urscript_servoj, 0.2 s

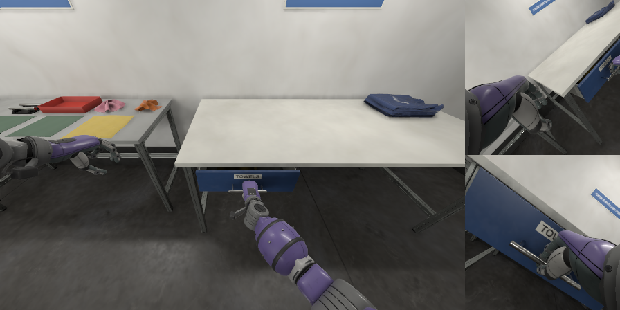R joints 49 6 -36 65 -45 -31 72, 634 -64 676, 49 0 -87, 87 1 49, 0, tips 15 43 123, 22 52 124, 6 50 122, -10 43 55. L joints 94 89 -72 107 91 -32 -4, 522 378 964, 24 -9 -97, -91 33 -26, 32, tips 15 -23 124, 23 -70 126, 6 -71 125, -10 -40 66. Torso joints 400. Base. Head 0 40. Camera 182 0 1289, 76 0 -65, 0 -100 0
servoj([0.8548, 0.1115, -0.6353, 1.1366, -0.7929, -0.5352, 1.2480]) # right
rq_move(255) # right
set_thumb([0.015, 0.043, 0.123]) # right
set_index([0.022, 0.052, 0.124]) # right
set_middle([0.006, 0.050, 0.122]) # right
set_ring([-0.010, 0.043, 0.055]) # right
servoj([1.6358, 1.5584, -1.2499, 1.8696, 1.5854, -0.5593, -0.0703]) # left
rq_move(169) # left
set_thumb([0.015, -0.023, 0.124]) # left
set_index([0.023, -0.070, 0.126]) # left
set_middle([0.006, -0.071, 0.125]) # left
set_ring([-0.010, -0.040, 0.066]) # left
set_torso([0.400])
set_base([0.000, 0.000, 0.0000])
set_head([0.0009, 0.7014])

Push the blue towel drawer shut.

servoj([0.8852, 0.0985, -0.6308, 1.0965, -0.7927, -0.5191, 1.2515]) # right
set_thumb([0.019, 0.068, 0.111]) # right
set_index([0.020, 0.041, 0.120]) # right
set_middle([0.005, 0.044, 0.120]) # right
set_ring([-0.011, 0.042, 0.056]) # right
servoj([1.6346, 1.5589, -1.2510, 1.8689, 1.5875, -0.5572, -0.0727]) # left
set_ring([-0.010, -0.040, 0.065]) # left
set_base([0.000, 0.000, 0.0001])
